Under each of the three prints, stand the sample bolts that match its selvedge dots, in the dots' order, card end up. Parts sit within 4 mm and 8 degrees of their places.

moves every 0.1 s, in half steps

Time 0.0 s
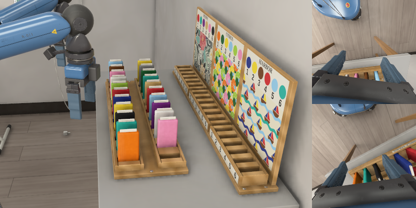C526 R456611465500600500518500598094e381560438 L426610557500600500518500598094e356575528

R500500500500500500460 L500500500500500500460
R493488499498500496460 L502490491498500496460
R483470496499500489460 L503472480499500489460
R465454493498500483460 L506456464498500483500
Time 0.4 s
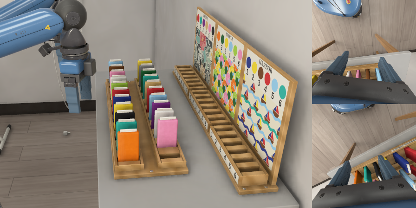C526 R454606464506600499518500598065e378562438 L427606554506600499518499598073e354575528

R450442489496500479460 L507444449496500479460
R434442486495500478500 L511444435495500478467
R423452484495500478500 L513452423495500478500
R418470484495500478500 L515466417495500478500
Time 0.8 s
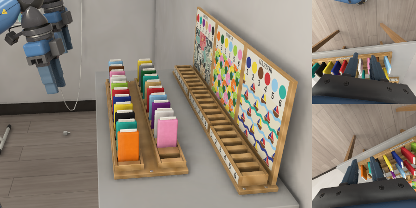C526 R438595461523597496518500598033e362570434 L430595539523597496518499598033e349575526

R418486484496500479500 L514482419495500478500
R430494485495500481500 L512492428495502478500
R443498488495500481500 L511496442495502481500
R461500492497500485500 L508498458495500483500
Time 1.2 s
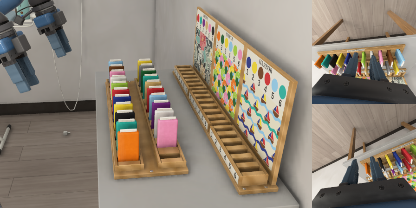C526 R424593458538592493518500598033e342575426 L433593524538592493518500598033e340574527

R475500496497500490500 L507500472497500488500
R488500498498500493500 L506502487498500493500
R496500499500500497500 L504502495
hold
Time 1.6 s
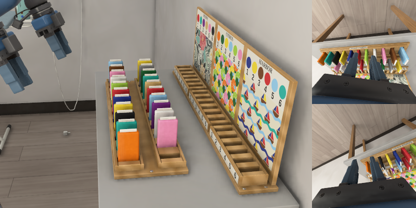C526 R422593458542590492518500598033e337575423 L433593521542591492518500598033e337574528

hold
hold
R500506500 L498504499
R500518500e500518500 L498518499e498518499
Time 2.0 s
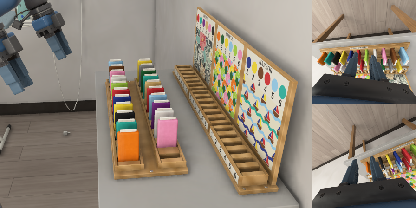C526 R422594458542591492518500598033e337575423 L433594521542591492518500598033e336574528

R500530500e502536501 L499532502e500536500
R500532500e502538501 L500534500e503538500
R500522500e502526501 L503522500e503526500
R500510500
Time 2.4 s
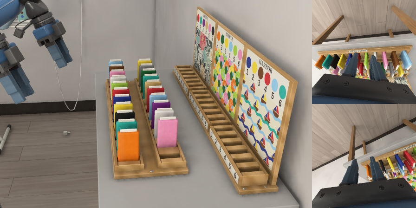C526 R422600457542591492518500598033e337582423 L434600521542591492518500598033e337581528

hold
hold
hold
hold
hold
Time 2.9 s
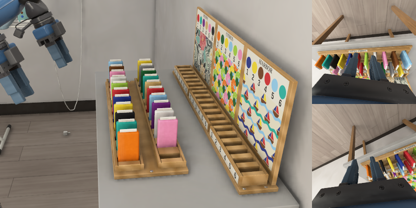C526 R421600457542591492518500598033e337582423 L433600521542591492518500598033e337581528

B504501503
B510504509
B516506514
B521508518
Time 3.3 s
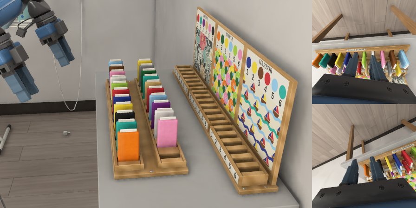C526 R425600460542590494516500599033e342582424 L436600525542590493516500599033e340581529

B526510522
B531511526
B534512529
L500500500 B536514532
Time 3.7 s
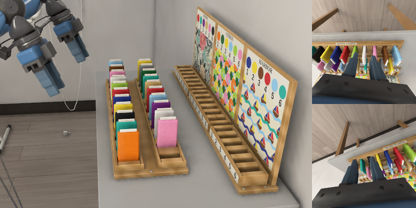C526 R441600471542591497508500600033e360582429 L446600536542591497508500600033e350581533

B538515533
B539515533
B539515534
B538515533
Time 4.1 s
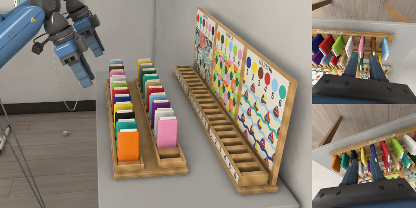C526 R460600487542591501497500600033e384582437 L458600552542591501498500600033e362581539

B536514531
B533512529
B529511526
B525510522
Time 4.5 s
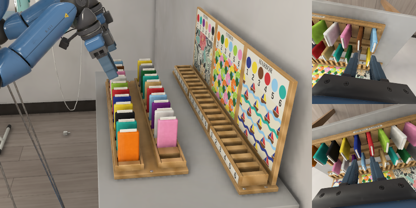C526 R474601503542591505488500599033e403582445 L467600568542591505489500599033e372581545

B520508517
B515505513
B509503508
hold
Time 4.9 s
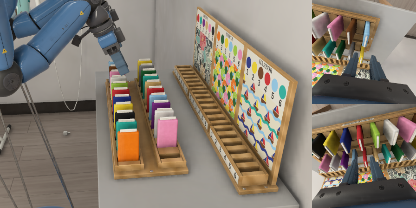C526 R480601511542591507484500599033e411582450 L470601575542591506484500599033e376581549

hold
hold
hold
hold
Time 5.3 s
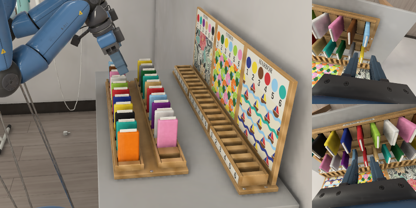C526 R480600510542591507484500599033e411582450 L469600574542591507484500599033e376581549

hold
hold
hold
hold
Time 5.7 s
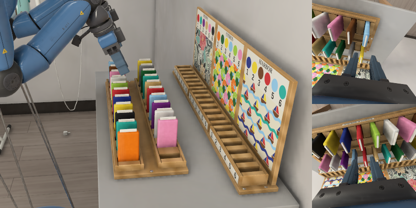C526 R480600511542591507484500599033e411582450 L470600575542591507484500599033e376581549

R500536497 L501536498
R502570497500502500500 L504572498
R502576497 L501578498
R501570498 L498568499
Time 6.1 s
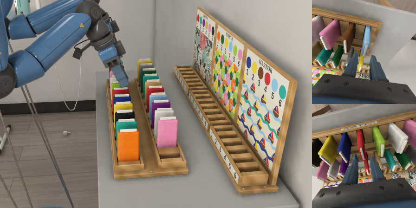C526 R480612510542591506485500599033e409583446 L470612574542591507484500599033e372580547

R500560500 L500558500
R498548499 L498550499
R497534500 L498534499
R499520502 L500520500
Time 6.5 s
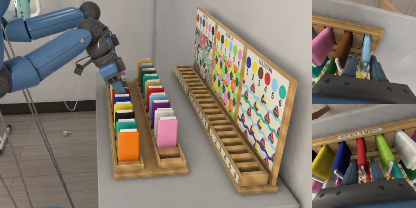C526 R480624510542591506485500599033e407582444 L470623574542591507484500599033e370579547

R500510500 L500510500
hold
hold
R500498500500500500467 L500498500500500500467
hold
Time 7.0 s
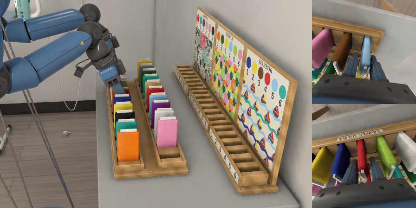C526 R480625510542591506485500599033e407582444 L470625574542591507484500599033e370579547

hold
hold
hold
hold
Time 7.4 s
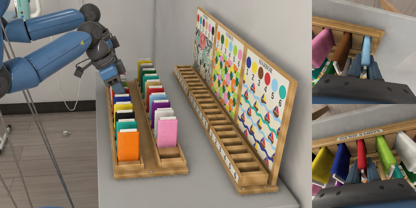C526 R480625510542591506485500599019e407582444 L470625574542591507484500599020e370579547

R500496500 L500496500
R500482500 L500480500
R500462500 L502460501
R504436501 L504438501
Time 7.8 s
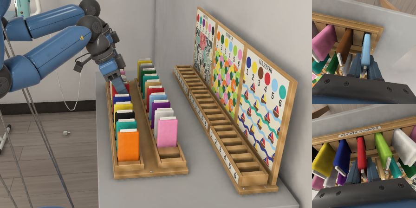C526 R480619510542591507485500599019e407582445 L470618574542591507484500599020e370580547

R510418500 L510420500
R518408499 L518410499
R529408495 L529410495
R547426476 L547426476
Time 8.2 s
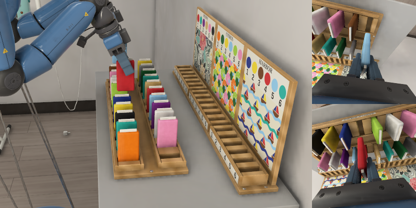C526 R485599509542591507485500599019e413582451 L476599573542590507484500599020e380582550

R565448454 L565448454
R574474439 L574472436
R576492430 L576490430
R576498427 L575498429
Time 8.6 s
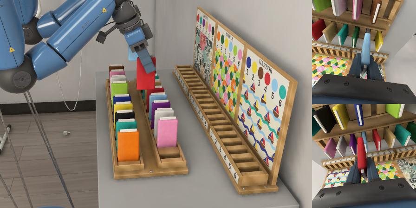C526 R502594495541591507485500599019e419582454 L492594560541591507484500599019e398582554

R573498428 L573498428
R575498429 L575498429
R575500429 L575500429
R576500430 L575500429
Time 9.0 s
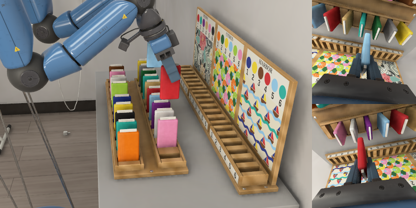C526 R519594479542591507485500599019e427580454 L509594544541591507484500599019e414580551

R575498429 L576500430
R575498429 L576498430
R573500431 L575498429
R573500431 L573500431
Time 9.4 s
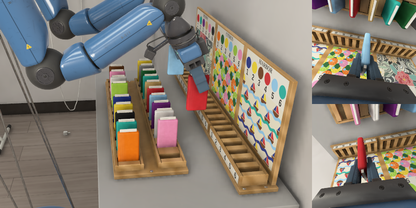C526 R536594464541591507485500599019e439577452 L526594528541591507484500599019e429574544

R575502432 L575504432
R579514440 L579516440
R579530453 L580530454
R571550475 L573550476
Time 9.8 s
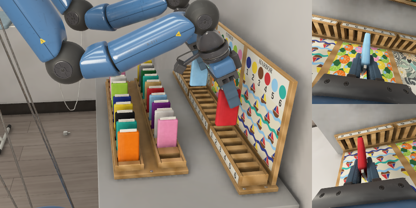C526 R553599451541591507485500599019e452572448 L543599515541591507484500599019e444565537

R559562496 L561564497
R543562507 L543564507
R527554508 L527556508
R512540507 L513542506
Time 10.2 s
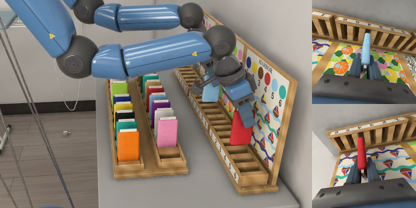C526 R562612452542591506485500599019e458568447 L552612516541591507484500599019e451559535

R502528504 L505528504
R499514502 L500514503
hold
R499500502
hold
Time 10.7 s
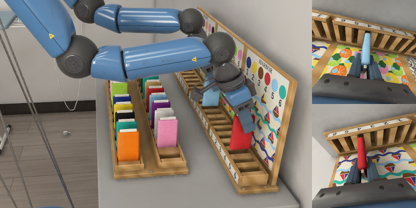C526 R563615452542591506485500599019e458568448 L553615516542591507484500599019e452558536

R499500502
hold
R499508502 L500508500
R499522502 L500522500
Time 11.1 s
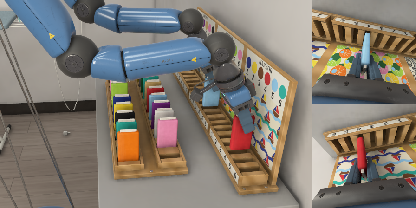C526 R563616452542591506485500599019e458568448 L553616516542591506484500599019e452558536

R500534500 L499534502
R500542500 L499542502
R500536500 L500536500
R498518499 L500518500
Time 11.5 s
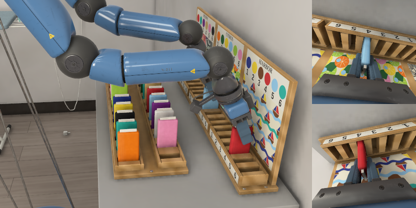C526 R563624452542591506485500599019e458568448 L553624516542591507484500599019e453557535

R498506499500500500510 L500506500500502500510
R499502502500500500507 L499506502500502500507
hold
hold
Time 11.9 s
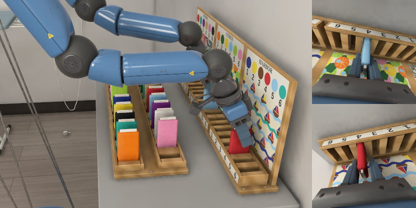C526 R562625452542591506485500599029e458568448 L553624516542590506485500599019e453557535

R501500498
hold
hold
hold
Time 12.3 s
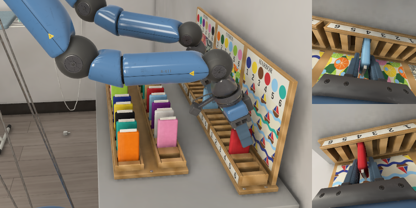C526 R562625452542591506485500599026e458568448 L553625516542591506485500599026e453557535

R491492498 L494492498
R474478497 L481480498
R458460495 L468466495
R442446492 L459452493
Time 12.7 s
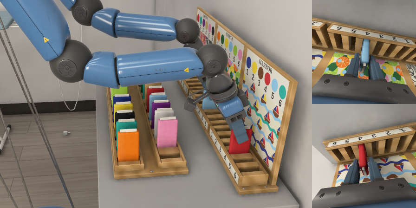C526 R558620451542591506485500599026e453571447 L549621516542591506485500599026e448561536

R428442491 L452444493
R418448491 L448442492
R412460491500500500506 L446446485500500500506
R407474492 L444452474
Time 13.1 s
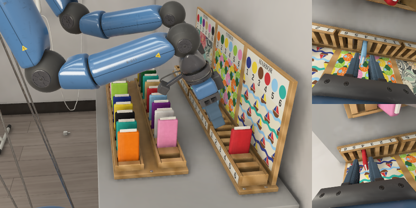C526 R540609449543590506485500599026e438578447 L538609513542590506485500599026e439568537

R401486493 L446462462
R398496493 L447476450
R400502494 L447492442
R400506494 L449504439
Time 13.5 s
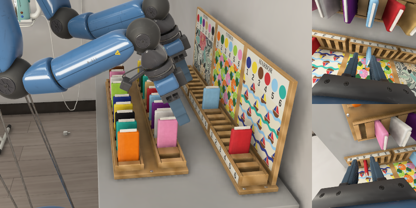C526 R518607448543590506485500599032e418582447 L526603503542590506485500599032e432571534

R403506494 L451514443
R410506494 L455520451
R423508494 L459522462
R438508497 L466520473
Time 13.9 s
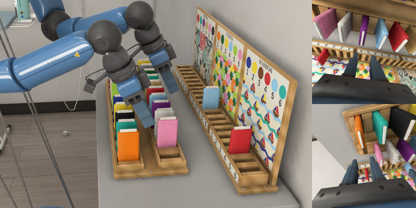C526 R498608446543590506485500599032e398582448 L516607492542590506485500599032e426573531

R456508498 L475516480
R471506498 L484512488
R483504499 L491508493
hold
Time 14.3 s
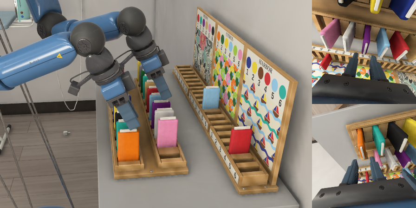C526 R490610446542590506485500599032e389580449 L511610489542591506485500599032e424574531

hold
hold
R500524500499498502500 L499522502
R500548500 L499548502
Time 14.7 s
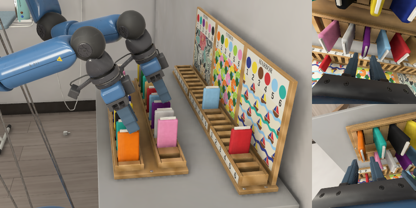C526 R490614446542591506484500599032e389580449 L511614489542591506485500599032e423574531

R500556500 L500558500
R500554500 L500554500500498500500
R498542499 L500540500
R498524499 L500524500
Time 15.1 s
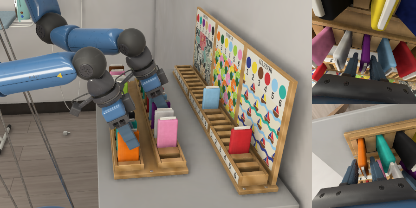C526 R490624446542591506484500599032e387580449 L512624489542591507484500599032e422575532

R500510500 L500510500
R499502502
hold
R500498500500500500467 L499500502500500500467
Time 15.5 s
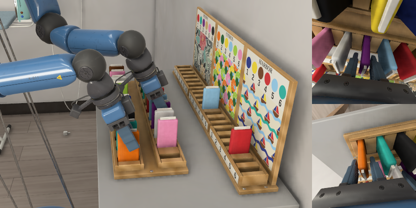C526 R490625446542591506484500599032e386580449 L511625489542591507484500599032e422575532

hold
hold
hold
hold
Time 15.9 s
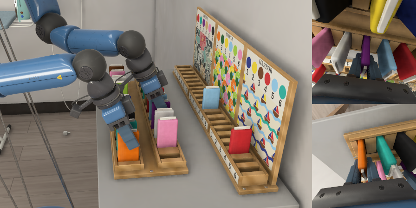C526 R490625446542591506484500599019e387580449 L511625489542591507484500599020e422575532

hold
R500496500 L500496500
R500480500 L501482498
R502460501 L503466500
R509438502 L514448501
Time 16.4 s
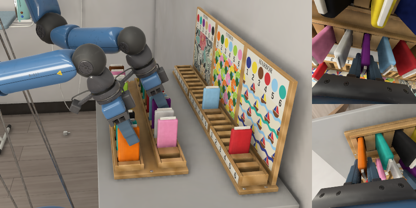C526 R490620446542591506484500599019e387580449 L512621489542591506484500599020e423574532

R517420504 L532438505
R531410507 L552444511
R543412517 L568456521
R550428540 L566468542
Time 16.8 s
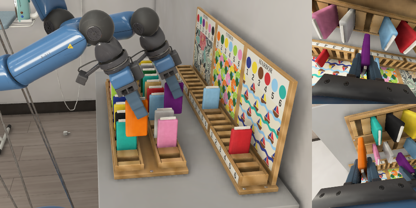C526 R496601448542591506484500599019e400582448 L522609491542591507484500599020e431570529

R550448566 L551480564
R545470587 L533488580
R538488597 L520492587
R535496600 L512498591
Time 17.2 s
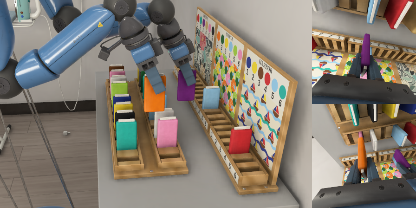C526 R507594465541591506484501599019e416582449 L531606508542591506484500599020e435570535

R537498598 L510500590
R537500598 L511500588
R538500597 L511500588
R538500597 L511500588
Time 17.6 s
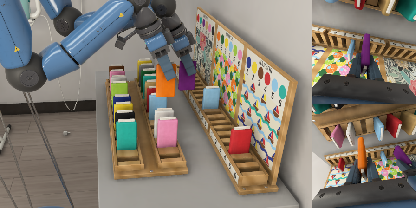C526 R515594488541591506484501599019e428580456 L533606528542591506484500599020e434572543

R537498598 L512498591
R535498600 L510498590
R535498600 L510500590
R535500597 L511500588
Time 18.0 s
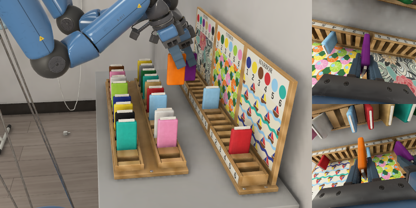C526 R523594510541591506485501599019e439575467 L536606549542591506484500599020e434572551

R538500597 L511498588
R538500597 L511498588
R539502595 L513498590
R546514590 L512498591
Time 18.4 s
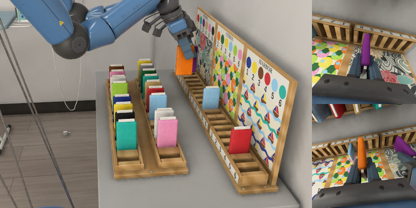C526 R532594532541591506485501599019e449566480 L539606569542591507484500599020e437571558

R552528580 L511500588
R556548552 L509504584
R556564526 L509508576
R545566508 L505524548
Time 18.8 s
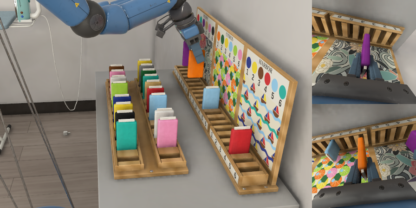C526 R543605545541591506484501599019e459555490 L541607588542591506484500599020e440568565

R531558499 L503536518
R518544497 L499534504
R508528496 L497524500
R501514496 L498512499
